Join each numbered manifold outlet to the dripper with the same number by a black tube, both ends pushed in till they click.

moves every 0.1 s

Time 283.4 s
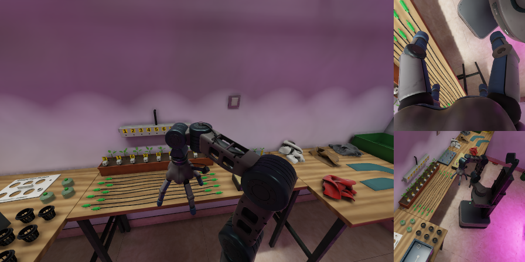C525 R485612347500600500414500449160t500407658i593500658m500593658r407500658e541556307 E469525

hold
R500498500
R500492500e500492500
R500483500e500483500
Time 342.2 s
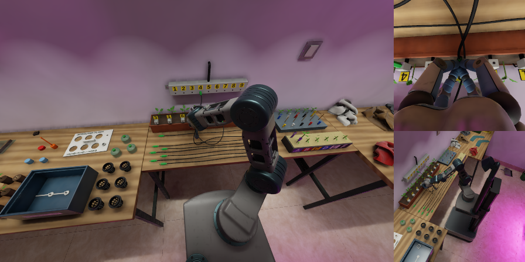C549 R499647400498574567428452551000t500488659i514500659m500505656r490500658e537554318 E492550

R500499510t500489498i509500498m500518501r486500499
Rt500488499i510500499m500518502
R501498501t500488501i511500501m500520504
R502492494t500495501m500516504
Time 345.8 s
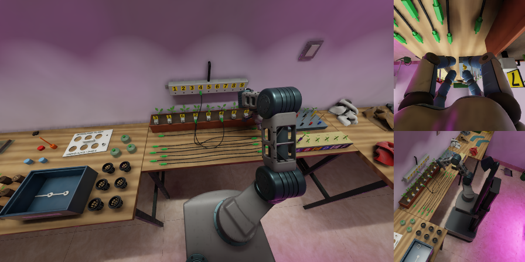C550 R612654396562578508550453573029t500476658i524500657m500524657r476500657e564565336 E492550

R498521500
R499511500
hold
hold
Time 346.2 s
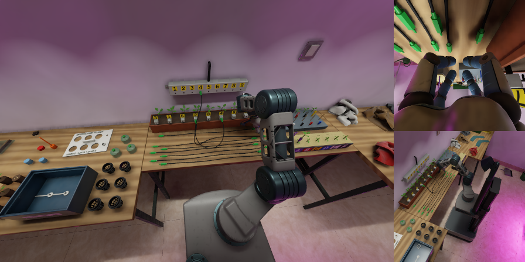C550 R612660396562578508550453573029t500476658i524500657m500524657r476500658e564567338 E492550

hold
hold
R502507495499501500500
R504514491498502500500
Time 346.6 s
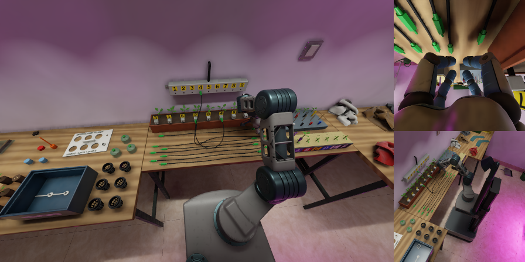C550 R612662395562578507550454573029t500476658i524500657m500524657r476500658e564567339 E492550

R506518488497503499500
R506518488497503499500e503512503
R504516491e503510502
R503513494499501500500
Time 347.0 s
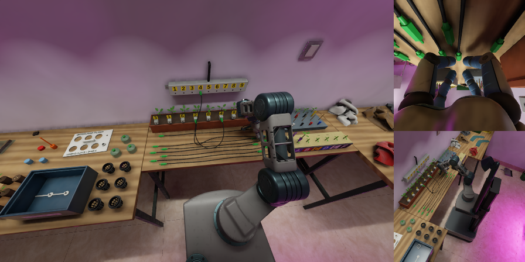C550 R614669390563578502552456573029t500476658i524500657m500524657r476500658e565572341 E492550

R500510498
R499508500
R500504500
hold
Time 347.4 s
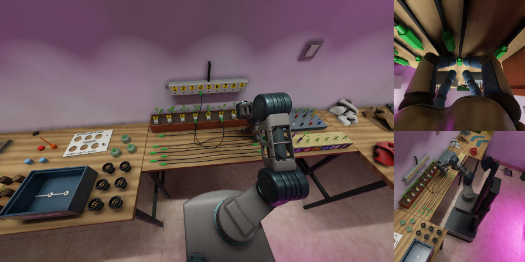C550 R614672390563578502552456573029t500476658i524500657m500524657r476500657e565573342 E492550

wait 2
Rt500505500i496500500m500495500r505500500
hold
Rt500505500i496500500r505500500
Rt500505500i496500500m500495500r505500500
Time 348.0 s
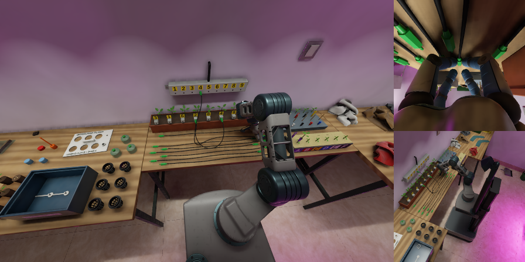C550 R614672390563578502552456573020t500481658i521500657m500520657r481500658e565573342 E492550

Rt500505500i496500500m500495500r505500500
Rt500506500i496500500m500495500r505500500
Rt500506500i495500500m500495500r505500500
Rt500506499i494500500m500495500r505500500
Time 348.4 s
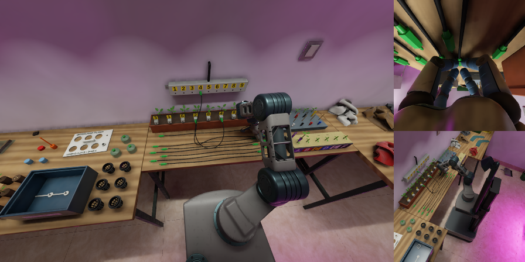C550 R614672390563578502552456573010t500486658i518500658m500515657r486500658e565573342 E492550

R500501500t500507499i494500499m500495500r505500500
Rt500508499i492500499m500495500r506500500
Rt500505499i491500499m500494500r506500500
Rt500502498i491500498m500494499r506500499
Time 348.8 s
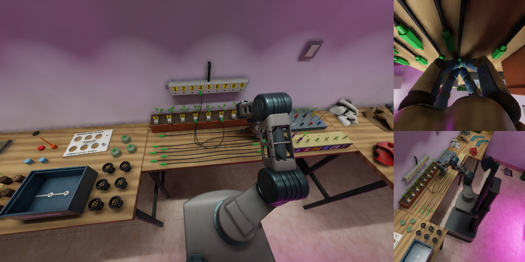C550 R614672390563578502552456573004t500488660i517500660m500511659r489500659e565573342 E492550

Ri489500497
Rt500514493i482500491m500486492r516500491
Rt500530482i460500471m500464472r538500471
Rt500542468i446500447m500450448r552500447
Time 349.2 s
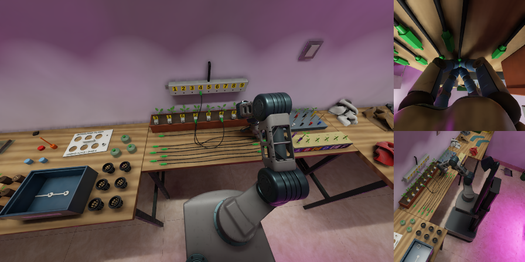C550 R614672390563578502552456573002t500487660i515500660m500509658r491500659e565573342 E492550

Rt500545461i444500438m500448440r554500438
Ri444500439m500449442r553500439
Rt500544462
hold
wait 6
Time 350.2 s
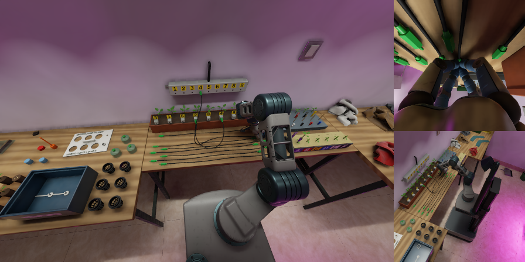C550 R614672390563578502552456573000t500488659i514500659m500507657r492500658e565573342 E492550

R501489500
R500476500
R498464499500499500500t500541467i448500448m500453451r550500448
R495457498500498500500t500537472i452500457m500457460r545500457
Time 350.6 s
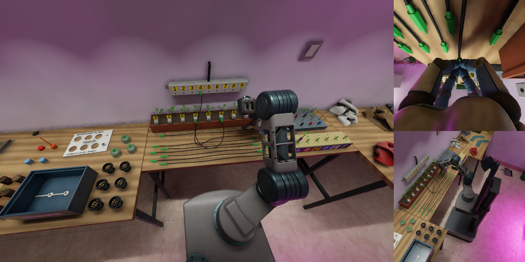C550 R614661390563578503552456573000t500488659i514500659m500507657r492500658e565568338 E492550

R485455495500495500500t500532478i458500466m500463469r540500466
R474457491500491500500t500532479i458500467m500463470r539500467
R464462488500488500500t500535474i454500460m500459463r544500460
R460467486499486500500t500539470i450500453m500455456r548500453
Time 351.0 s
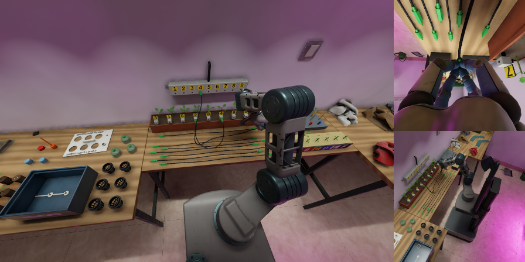C550 R602643386561578512540456580001t500488659i514500659m500508657r492500659e562557324 E492550

R457470486499485500500t500542466i447500446m500452449r551500446
R456471486499484500500t500544462i445500439m500450442r553500439
R455472488500484500500
R454474490499484500500
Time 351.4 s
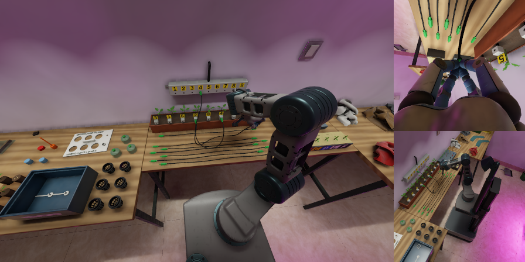C550 R583631381557578527520456587000t500488659i514500659m500507657r492500658e561549309 E492550

R452476493499484500500m500450443
R450479494499483500500
R449481496499483501500
R449483499499482501500
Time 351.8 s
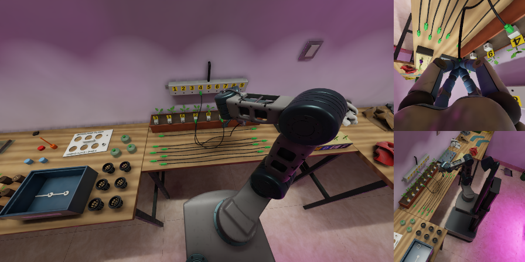C550 R561622379548579539498457590000t500488659i514500659m500507657r492500658e561547302 E492550

R448485501500482500500
R448486502500482500500
R448487503499482500500t500543464i446500443m500451447r551500443
R449487504499482500500t500539470i450500453m500455456r548500453
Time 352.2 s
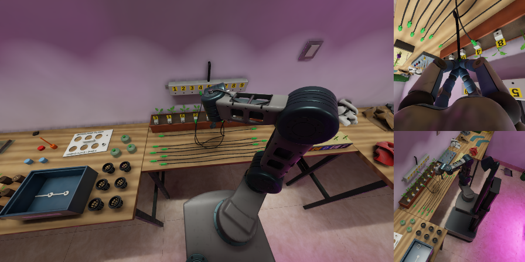C550 R539616380536579550474457586000t500488659i514500659m500507657r492500658e558547302 E492550

R448488506500482501500t500534476i455500462m500460465r543500462
R448488507500482501500t500530481i461500471m500466474r537500471
R449489508500482500500t500528482i463500473m500469476r534500473
R448490509500482500500t500526484i466500476m500471479r532500476
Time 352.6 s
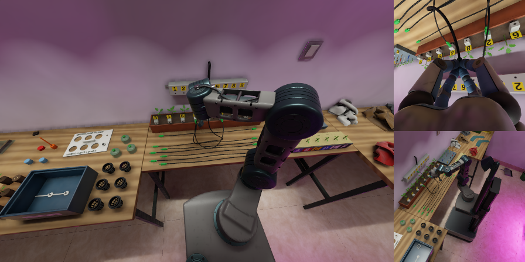C550 R516611383521579557452458577001t500488659i514500659m500508657r491500659e552547305 E492550

R448490511500482501500
R449491512500482501500t500528483i463500474m500468476r535500474
R450491513500482501500t500530480i460500470m500465472r538500470
R451492515500483500500t500534476i455500463m500460466r543500463e480506510
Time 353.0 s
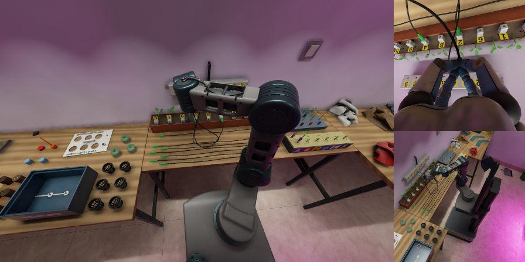C550 R494607388505580560434458562001t500488660i514500659m500508657r491500659e544547309 E492550

R461494526500486500500t500537472i451500456m500456459r546500456e479507514
R472497537500491501500t500540468i448500449m500453452r550500449e478509519
R486500540500496501500t500543463i445500442m500451445r552500441
R494502536t500544462i445500439m500450443r553500439
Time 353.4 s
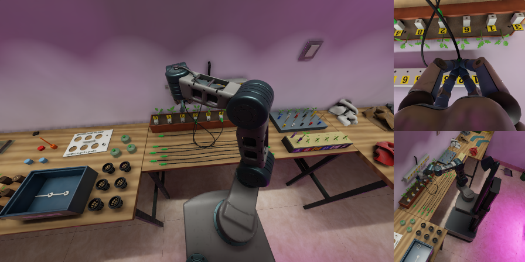C550 R483606403499580560427458554000t500488659i514500659m500507657r492500659e534551317 E492550

R497502529
R500502521
R500501511t500543464i446500443m500452447r552500443
Rt500539470i450500453m500456456r548500452
